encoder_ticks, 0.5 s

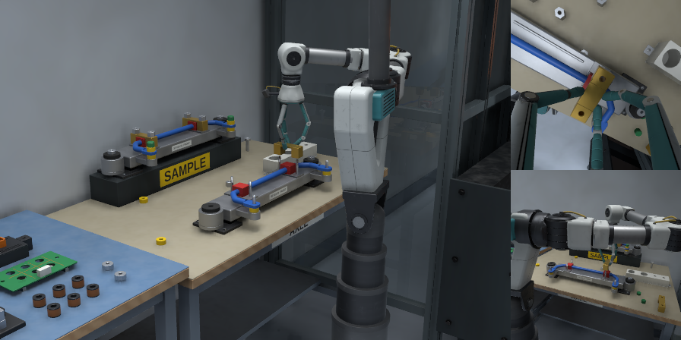R joints 92 87 -83 119 -87 96 -46, 371 -371 980, 0 0 -100, -19 -98 0, 27, tips 0 -28 199, 12 11 198, -12 10 198. Torso joints 342. Base. Camera -466 1726 1648, 40 -86 -32, -91 -42 0
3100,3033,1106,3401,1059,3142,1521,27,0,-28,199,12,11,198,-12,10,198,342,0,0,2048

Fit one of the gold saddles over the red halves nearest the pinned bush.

3062,3038,1083,3406,1028,3089,1518,12,0,-16,197,7,2,196,-7,3,195,342,0,0,2048
